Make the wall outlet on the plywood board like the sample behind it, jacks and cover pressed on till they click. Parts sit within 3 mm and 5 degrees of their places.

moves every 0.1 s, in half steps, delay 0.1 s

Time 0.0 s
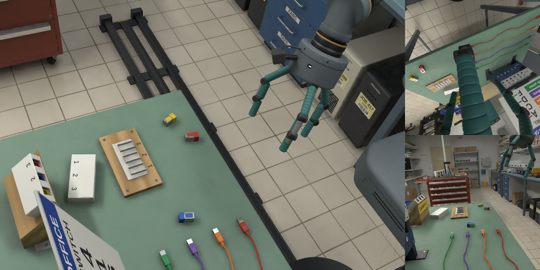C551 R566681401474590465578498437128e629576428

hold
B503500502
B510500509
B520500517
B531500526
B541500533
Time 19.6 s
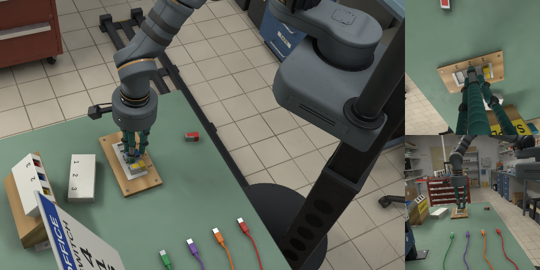C551 R488734421500600500582500443028e522618445

R502498500
R502492500
R506482504500490500500
R512470509500472500500
R525472515500448500508
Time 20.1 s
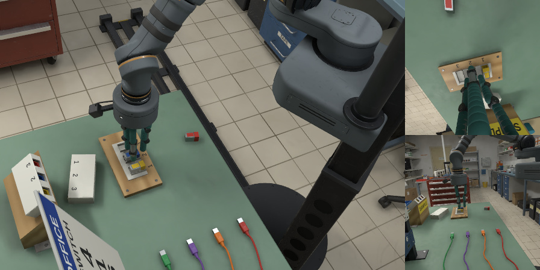C551 R489730421500600500587500451028e523614446

R533486520500424500500
R539496522502412500500
R541500524502408500500
R541500524500406500500
R539500526500408498500
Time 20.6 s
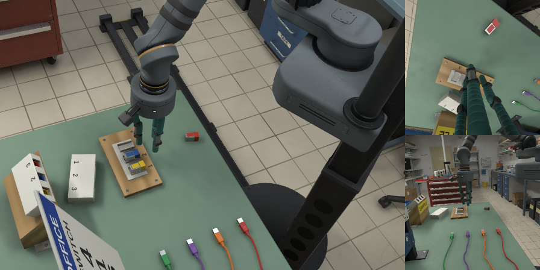C551 R499728427499600500596501528036e530608450

R539500524502408498500
R541502522502406500500
R541500524500406500500
R541500524500408498500
R539500524502408498500
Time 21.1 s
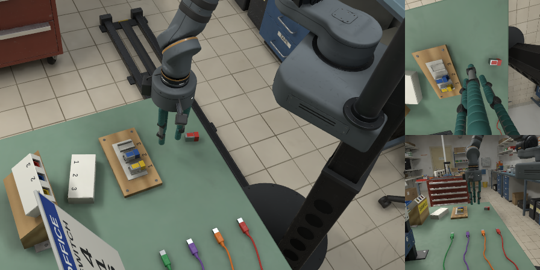C551 R510728434499600500540501592036e535604454

R539502524502408500500
R539500524500408500500
R541500524500408498500e521490517
R537504522502416498500
R531512518502430500500
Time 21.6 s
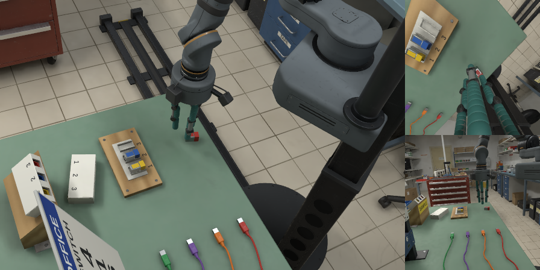C551 R521728440500600500457500590036e540601457

R521518511500450500500
R512522507500472498500
R506520504
R500512500500498500500
R500506498
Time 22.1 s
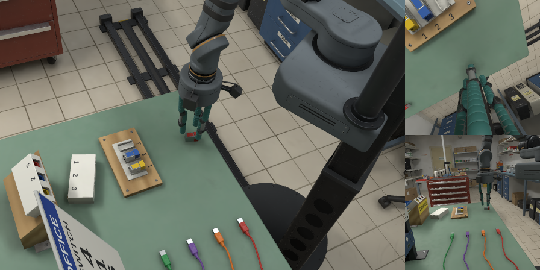C551 R524733442500600500436500577036e540603455

hold
R500500500
hold
hold
R498512500
R496524500500498500500
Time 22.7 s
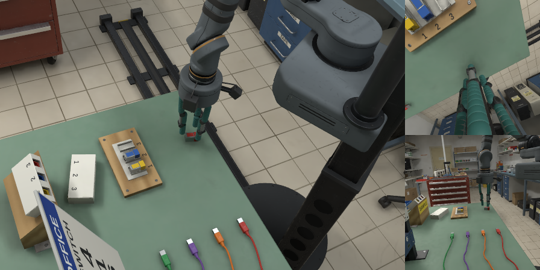C551 R524734442500600500436500577036e539604455

R496524502
R498516502500498500473
R500508500500500500500
hold
hold
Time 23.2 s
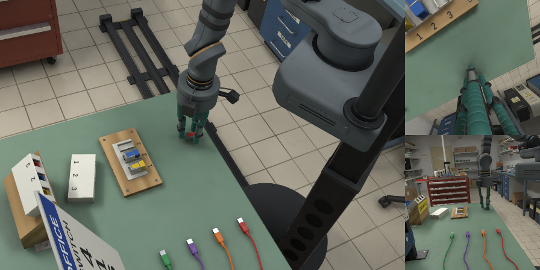C551 R524738442500600500435500576025e537608454

hold
hold
hold
hold
R498498500
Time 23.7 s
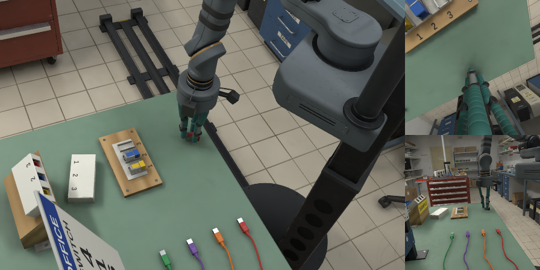C551 R524738442500600500435500576021e537608454

R498482500
R492464496500498500500
R465450488500492500500
R435448477500486500500
R406466469502482500500
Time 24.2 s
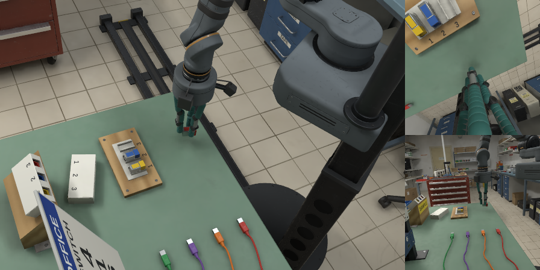C551 R516728439500600499431500572021e537602457

R390490463502480500500
R386500462500480502500
R390502463500478502500
R404506469500480504500
R423512474500486504500
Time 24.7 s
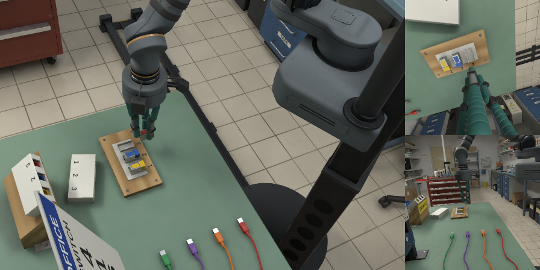C551 R486728429501600500418501557021e522610451

R449516483500490504500
R474518491
R492514496
R498508500
hold
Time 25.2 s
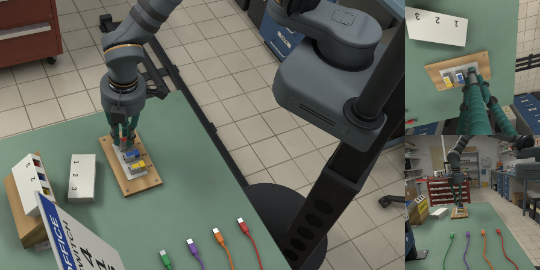C551 R481731427500600500416500554021e518616449

hold
hold
R500502500
R500504500
R500510500
R500514500
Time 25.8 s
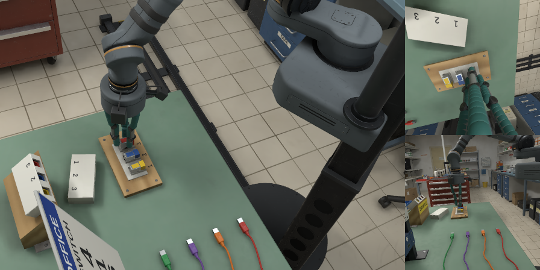C551 R481732427500600500416500554021e517616448

R500514500
R500514500
hold
hold
R500514500
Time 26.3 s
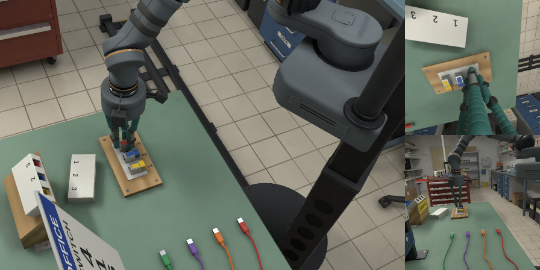C551 R481734427499600500416499554021e517618448

R500520500
R500522500
hold
R500514500
R500506500
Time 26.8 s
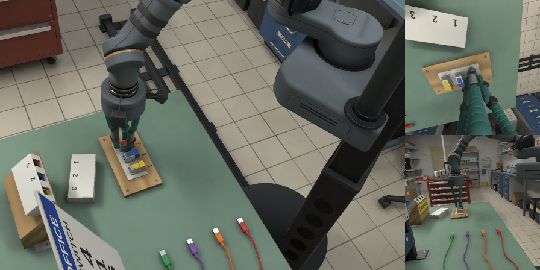C551 R481734427499600500416499555021e517618448

R500500500
R500496500
R500494500
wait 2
R500494500500500498510
R500494500500500498507
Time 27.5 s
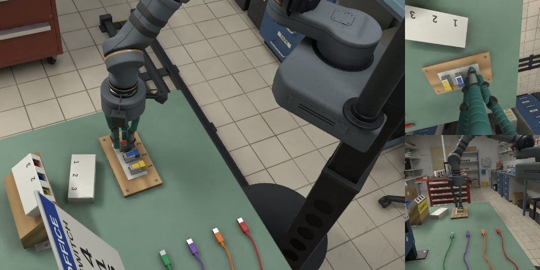C551 R481734427500600500416500555021e517618448

hold
hold
R500498500
R500492500
R491482488500504500500
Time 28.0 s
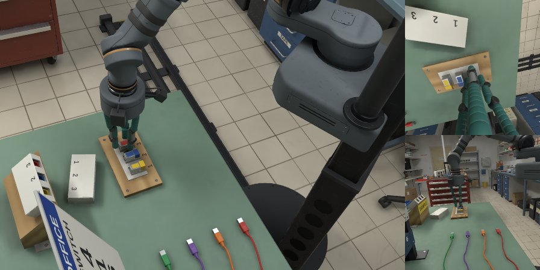C551 R481733427500600500416500555028e517617448

R476472469500512500500
R455474442500524500540
R436488419500534500540
R432500413500536500540
R440506423500532502540
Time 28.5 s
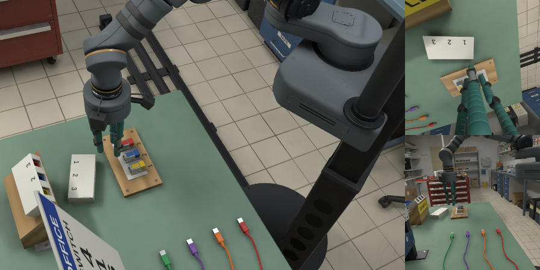C551 R470728414501600500429501570040e511624437

R455510444500524502540
R472512467500514502540
R485514485500506502534
R494510494
R498506498
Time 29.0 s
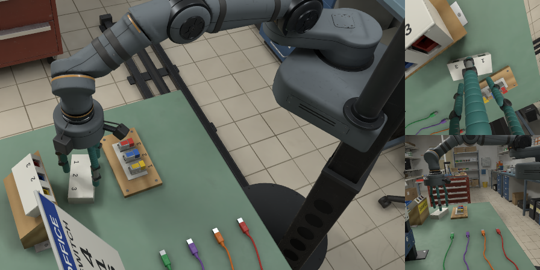C551 R461731403501600500441500581085e508634429

hold
hold
hold
R502518504500502500500
R504538508
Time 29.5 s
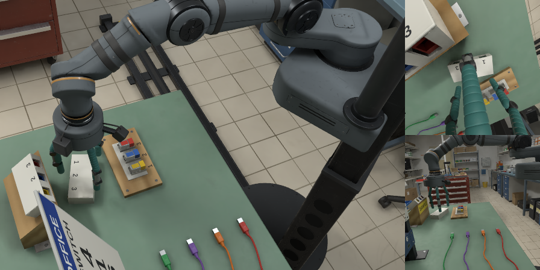C551 R461732403500600500441500581096e508634429

R502540508
R500528502500500502468
R500514500
R502504500
hold
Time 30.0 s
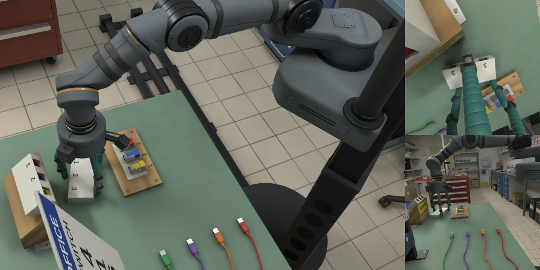C551 R462739404500600501441499581083e508638429

hold
hold
hold
hold
R500498500
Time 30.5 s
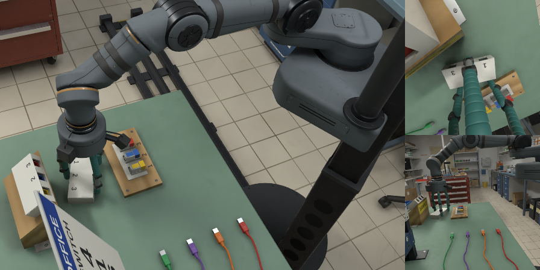C551 R462739404500600500441499581080e508638429

R500482500
R502464500500506500500
R508444506498530498500
R517440511500554498500
R521460515500576498500
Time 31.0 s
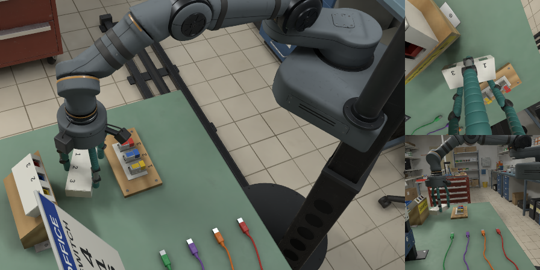C551 R463728405500600500460500592080e510628432

R525486515500590498500e513476517
R525500515500596498500
R525500517500598500500
R527500519500598500500
R527498517500596500500
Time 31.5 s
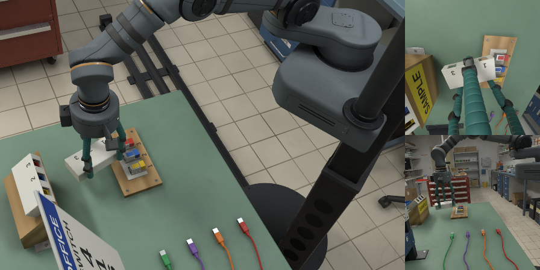C551 R470727409500600500546500589080e513622436

R525500517500596498500
R525500517500596498500
R525500517500596500500
R525498517500598500500
R527500517500598498500
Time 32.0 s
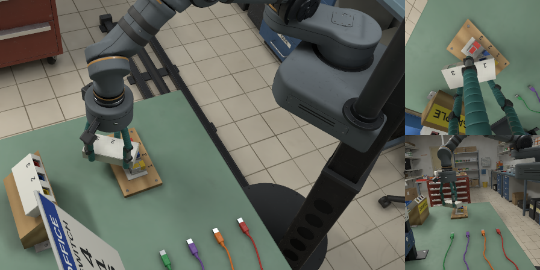C551 R477726414500600500598500518080e516617439

R525500517500594498500
R521502515500582500500
R519502511500568500500e513496513
R514504507500546500500e508498508
R508506506500526498500e502498504
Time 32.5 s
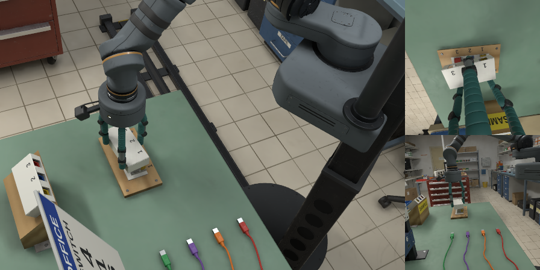C551 R482727417500600500587500451080e519614442

R502506502500512498500e500504504
R500506500
R500504500500502500500
hold
hold
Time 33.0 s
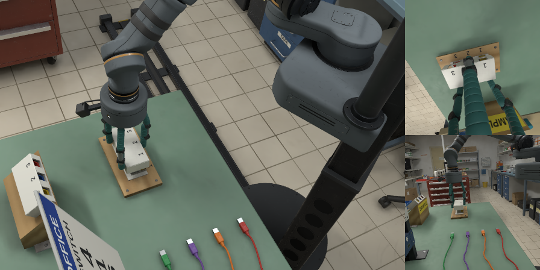C551 R482728418500600500584500446080e519615443

hold
R502500502
R502504502
R502514502
R500522500
R498524500
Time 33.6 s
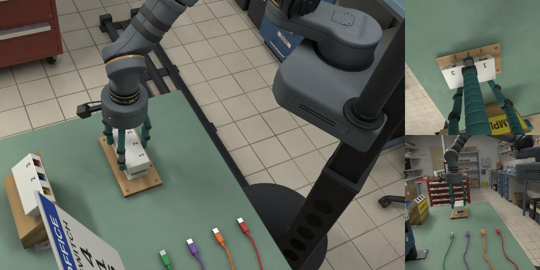C551 R483731418501600500584499446080e518617442

R498522500
R500520498500500502500
R500518498
hold
hold
